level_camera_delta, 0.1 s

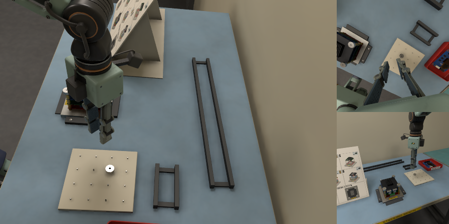R -99 555 453, -1 100 0, 72 1 -70, 28. Base. Camera 675, 7 73 68, 100 -9 0

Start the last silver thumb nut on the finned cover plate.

R516514478499459499500 B500500500
